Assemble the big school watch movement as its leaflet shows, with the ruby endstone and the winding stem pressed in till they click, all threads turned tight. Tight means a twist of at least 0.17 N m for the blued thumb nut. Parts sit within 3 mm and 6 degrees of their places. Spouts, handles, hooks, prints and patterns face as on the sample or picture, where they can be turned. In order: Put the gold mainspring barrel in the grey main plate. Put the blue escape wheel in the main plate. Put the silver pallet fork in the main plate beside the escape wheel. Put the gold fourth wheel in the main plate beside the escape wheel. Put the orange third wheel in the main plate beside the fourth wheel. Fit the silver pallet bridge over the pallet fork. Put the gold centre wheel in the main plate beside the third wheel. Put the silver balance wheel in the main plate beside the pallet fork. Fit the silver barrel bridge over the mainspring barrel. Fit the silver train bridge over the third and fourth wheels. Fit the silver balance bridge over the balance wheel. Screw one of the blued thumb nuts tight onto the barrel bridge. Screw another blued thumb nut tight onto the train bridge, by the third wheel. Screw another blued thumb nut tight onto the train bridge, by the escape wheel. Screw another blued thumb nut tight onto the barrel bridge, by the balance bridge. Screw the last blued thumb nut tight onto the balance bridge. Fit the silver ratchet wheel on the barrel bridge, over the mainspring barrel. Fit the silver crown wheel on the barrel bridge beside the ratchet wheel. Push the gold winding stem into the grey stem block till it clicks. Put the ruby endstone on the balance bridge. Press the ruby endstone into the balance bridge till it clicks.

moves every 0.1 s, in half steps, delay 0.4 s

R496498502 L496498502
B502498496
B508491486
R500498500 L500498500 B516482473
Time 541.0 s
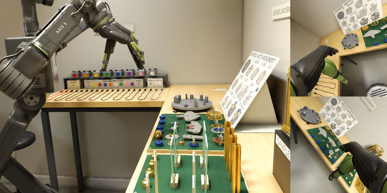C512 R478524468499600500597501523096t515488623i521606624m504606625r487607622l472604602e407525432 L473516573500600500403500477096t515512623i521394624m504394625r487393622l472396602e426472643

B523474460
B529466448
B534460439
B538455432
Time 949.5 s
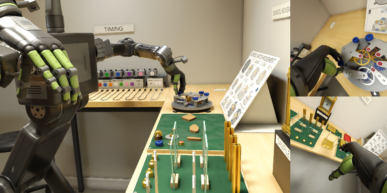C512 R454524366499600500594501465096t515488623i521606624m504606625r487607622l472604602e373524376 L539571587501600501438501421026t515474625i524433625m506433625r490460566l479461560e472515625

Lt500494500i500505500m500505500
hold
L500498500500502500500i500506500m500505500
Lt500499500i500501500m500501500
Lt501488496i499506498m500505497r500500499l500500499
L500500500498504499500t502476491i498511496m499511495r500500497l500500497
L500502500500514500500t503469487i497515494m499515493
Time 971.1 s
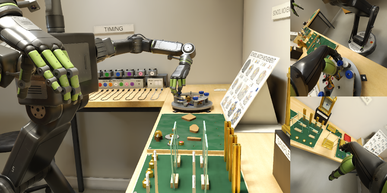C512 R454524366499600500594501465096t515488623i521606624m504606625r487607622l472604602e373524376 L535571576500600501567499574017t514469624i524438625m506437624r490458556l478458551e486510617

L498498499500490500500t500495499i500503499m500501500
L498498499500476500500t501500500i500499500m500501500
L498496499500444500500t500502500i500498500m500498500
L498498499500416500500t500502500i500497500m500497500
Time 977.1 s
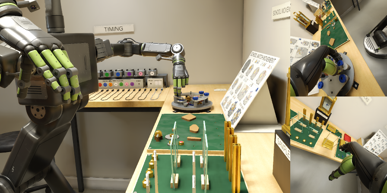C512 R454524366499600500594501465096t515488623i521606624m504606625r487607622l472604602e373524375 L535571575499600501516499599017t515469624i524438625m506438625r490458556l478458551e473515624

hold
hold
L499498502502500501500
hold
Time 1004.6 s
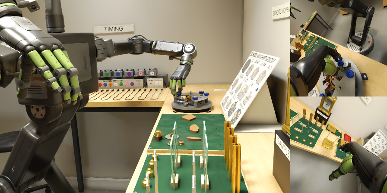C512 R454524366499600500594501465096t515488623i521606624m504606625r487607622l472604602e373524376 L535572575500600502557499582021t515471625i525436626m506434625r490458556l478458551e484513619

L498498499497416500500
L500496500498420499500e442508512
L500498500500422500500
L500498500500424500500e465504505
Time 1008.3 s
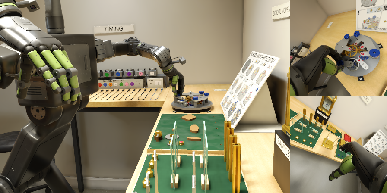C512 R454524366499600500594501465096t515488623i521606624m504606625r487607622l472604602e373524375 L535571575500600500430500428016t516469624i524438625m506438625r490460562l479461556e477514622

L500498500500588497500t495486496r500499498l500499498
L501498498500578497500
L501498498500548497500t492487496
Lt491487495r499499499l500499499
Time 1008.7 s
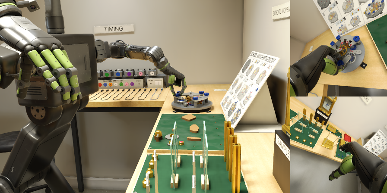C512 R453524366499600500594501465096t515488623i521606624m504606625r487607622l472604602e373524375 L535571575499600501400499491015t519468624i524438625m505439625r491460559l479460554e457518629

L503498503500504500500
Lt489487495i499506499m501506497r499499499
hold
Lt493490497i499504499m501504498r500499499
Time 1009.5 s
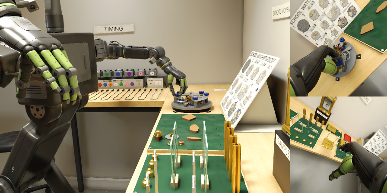C512 R453524366499600500594501465096t515488623i521606624m504606625r487607622l472604602e373524376 L535571575500600500410500544015t520468624i525440625m506438625r490458556l478458551e451518630

L500488500500450503500i500497500e514502499
L498496499500434503500t497502500i500497500r500500504l500501504e525502497
L500498500500426500500t496501500r500501504l500501503
L501498498501420498500t495501500i499498501r500500507l501502506
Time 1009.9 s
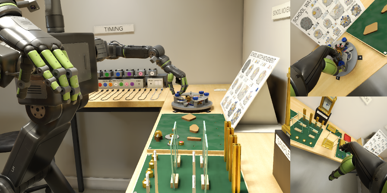C512 R453524366499600500594501465096t515488623i521606624m504606625r487607622l472604602e373524376 L535569575500600501405500531021t521471625i524436625m505435625r490459556l478458551e451518630

L501500498500418500500m501500500r500500505l501501504
L501500498500418500500r500500504l500500503
L500500500500416500500t499500500r500500502l500500502
L500502500500420500500r500500502
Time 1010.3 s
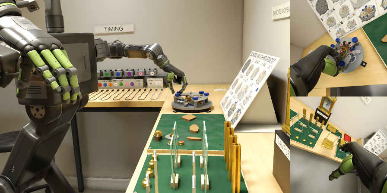C512 R453524366499600500594501465096t515488623i521606624m504606625r487607622l472604602e373524376 L535568575500600500401500486025t518473625i524434625m506433625r490460560l478460554e456518629

L500510500500450503500
L499518502l501500501
L499514502
hold
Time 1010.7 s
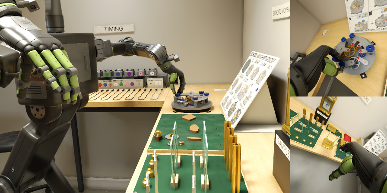C512 R454524366499600500594501465096t515488623i521606624m504606625r487607622l472604602e373524376 L535568575502600500432502426026t515474625i523433626m506433625r490460565l478461559e477513622

hold
hold
Lt500494500i500506500m500505500
hold
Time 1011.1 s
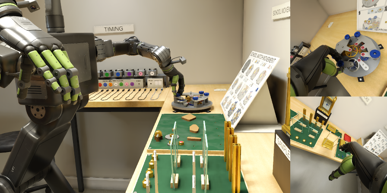C512 R454524366499600500594501465096t515488623i521606624m504606625r487607622l472604602e373524376 L535571575501600501438501422026t515474625i523433626m506433625r490460566l479461560e480513621

Li500506500m500505500
L499498502500502500500t500498500m500501500
Lt501487496i499507498m499505498r500500499l500500499
L499500502500504500500t502476491i498512495m499510495r500500497l500500497
L499502502500514500500t503468486i497516493m499515493
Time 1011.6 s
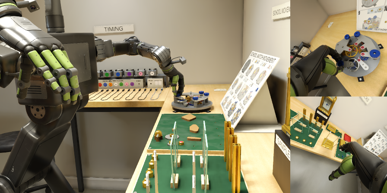C512 R454524366499600500594501465096t515488623i521606624m504606625r487607622l472604602e373524376 L535571575501600501438501422019t515471625i524437626m507437625r490460566l479461560e480513621

L499502502500526500500r500500497l501500497
L499502502498550499500r500500497l501499498
L500502503498572499500i498516494l501499498
L500502500500582500500i498517494r500500497l500500498e413522528
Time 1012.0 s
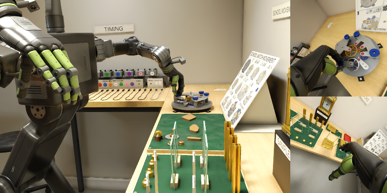C512 R454524366499600500594501465096t515488623i521606624m504606625r487607622l472604602e373524376 L535571575500600501434501425015t515469624i524439625m506438625r490460564l479461557e478514621

L501500498500584500500t497471488m500511495l500500498
L503500497498584499500t493472488i497519493r500499497l500500498
L501500496498576499500
L501500496498548499500t489473488r500499498l500499498
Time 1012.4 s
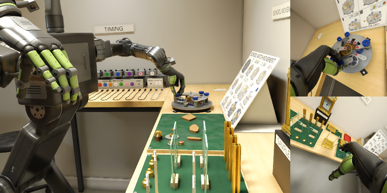C512 R453524366499600500594501465096t515488623i521606624m504606625r487607622l472604602e373524376 L535571575500600501410501456014t521468624i523437625m505440624r490460561l479460555e469515626

Lt487473488i498520492r500499498
L501498493500504500500t485473488m502507496
Lt484473488r499499499l500499499
Lt490479492i497515495m501505497
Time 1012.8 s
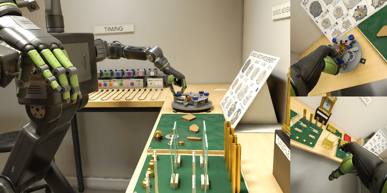C512 R453524366499600500594501465096t515488623i521606624m504606625r487607622l472604602e373524376 L535572576500600501401500510011t526466623i523436626m504443624r490459558l479460553e454518629

L501494493500500500500t495493498i498505499m500502499r500500501
L501488493500494500500t500501500i499499500m499499500r501501500l500501501
L502482494500482500500t500503500i500497500m499497500
L502478494498468499500t500505500i500495500m500495500
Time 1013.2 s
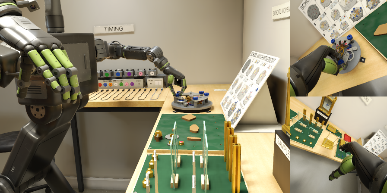C512 R453524366499600500594501465096t515488623i521606624m504606625r487607622l472604602e373524376 L535572576500600501401500513011t526466623i525437626m505443624r490458556l478458551e453518630

L500486497499450502500i500496500
L500496500499432502500t495504501m501495501r500501502l500500502
L500500500500422500500t492502501i499501500m502496501r499501506l500501503
L502500501502420501500t491502501r499501505
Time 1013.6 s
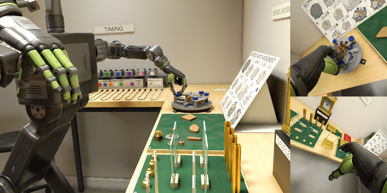C512 R453524366499600500594501465096t515488623i521606624m504606625r487607622l472604602e373524376 L535569575501600501400501500017t526469623i524434626m504439624r491459557l478459552e455518629

L502498501502420501500t494501500i500501499m501498500l501502504
L500500500502426501500m501499500r500500502
L500510500502454501500t498500500r500500502l501501503
L500518500500482500500r500500502
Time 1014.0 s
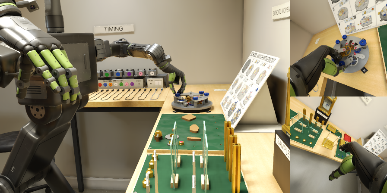C512 R453524366499600500594501465096t515488623i521606624m504606625r487607622l472604602e373524376 L535568575501600500414501448025t519473625i524432626m506434625r490460561l478460554e469515626

L496514502t499500500r500500502l500500502
Lr500500502
hold
Lr500499501
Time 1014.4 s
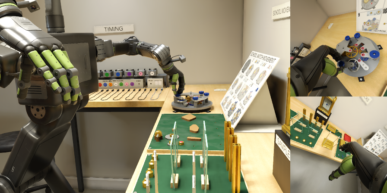C512 R454524366499600500594501465096t515488623i521606624m504606625r487607622l472604602e373524376 L535570575501600500438501421025t516473624i524433625m506433625r490460564l479461558e480513621

hold
hold
L502498501
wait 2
L500498500
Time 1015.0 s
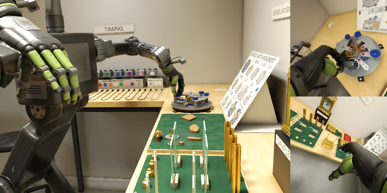C512 R454524366499600500594501465096t515488623i521606624m504606625r487607622l472604602e373524376 L535571575501600500438501421025t515473624i524433625m507433625r490460566l478461559e480514621

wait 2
Lt500495500i500504500m500504500
L499498502500502500500
Lt500495500m500504500
L500498500500502500500t500501499i500504500m500504500
Lm500499500
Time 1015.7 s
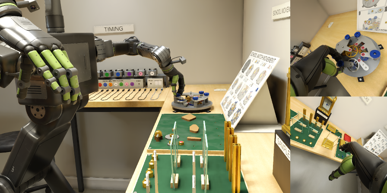C512 R454524366499600500594501465096t515488623i521606624m504606625r487607622l472604602e373524376 L535571575501600500438501421024t515473624i524433625m507434625r490460566l478461559e480513621

L502500501500504500500t500501500i500502500m500499500
L500502500500512500500t501487498i499504499m499505498r500500499l501499499
L497504500500526500500t502476493i498508497m499511496r500500497l501499498
L499502502500550500500t501480494m499509496l501499497
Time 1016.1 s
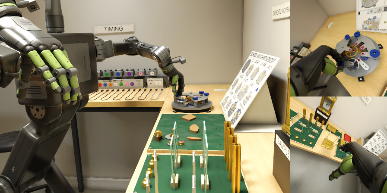C512 R454524366499600500594501465096t515488623i521606624m504606625r487607622l472604602e373524376 L535571575501600501437501422019t515472624i524437625m507437625r490460566l478461559e480514621

L499502502500574500500t501480493i498508497m500509496r500500497
L500502503500582500500t499478492i498510497m500511496r500500497l500500498e412518529
L500500503500584500500t497476491i498511496m500511496r500500497l500500498
L500500500498582499500t496473489i498514495m500511495r500500497l500500498
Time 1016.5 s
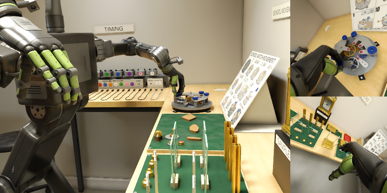C512 R454524366499600500594501465096t515488623i521606624m504606625r487607622l472604602e373524376 L535571575501600500426501432016t517469624i524439625m506438625r490459564l479460558e477514622

L501500498498574499500t495472488i498516494r500500497l500499498
L503500497498548499500t492473488l500499498
Lt488474489i498518493r500499497l500499498
hold
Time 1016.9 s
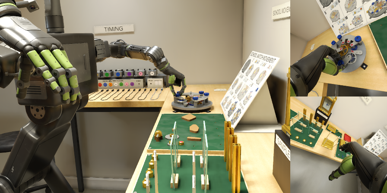C512 R453524366499600500594501465096t515488623i521606624m504606625r487607622l472604602e373524376 L535571576500600501400500493013t523467624i523437625m505441624r490460560l479460555e457517629

L502498494500502500500t485474489l500499498
Lt484474489i497517494m501507497r500499499
Lt490480492i497512495m501506497
L502496494t495493498i499504499m501502499l500500501
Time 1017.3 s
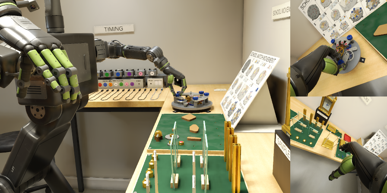C512 R453524366499600500594501465096t515488623i521606624m504606625r487607622l472604602e373524376 L535572576500600501401500513011t526466623i525437625m504443623r490459557l478459552e453517630

Lt500501500i500499500m500499500r500501501l500501501
L502494494t500503500i501497500m500497500
L501490493t499504500i500497500m500495500
L499482494m500497500
L498476499i500501500
L500474503t496502500i500501500m500498500r500500502l501500502e497506500
L500474503t493502501m501497501r500502503l501502503e501508498
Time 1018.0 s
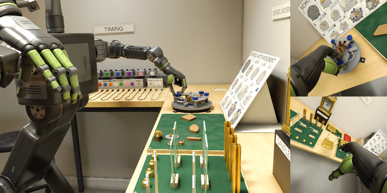C512 R453524366499600500594501465096t515488623i521606624m504606625r487607622l472604602e373524376 L535571576500600500401500514015t527468623i524435625m504441624r490459557l478459552e453517630

Lt492502501i499499500m502496501r500501505l501501505
L500494500t493501501
Lt496501500m501498501l500500503
Lr500500502
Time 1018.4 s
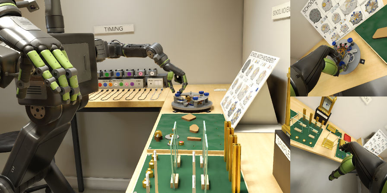C512 R453524366499600500594501465096t515488623i521606624m504606625r487607622l472604602e373524376 L535566575501600500401500514020t524471623i525434625m504437624r490459558l478459553e453518629

Lt499501500i500499500m500498500r500500502l500500502
L505500494500492500500t499501500r500500502
L510498488500484500500m500499500r500500502
L516498480502476501500
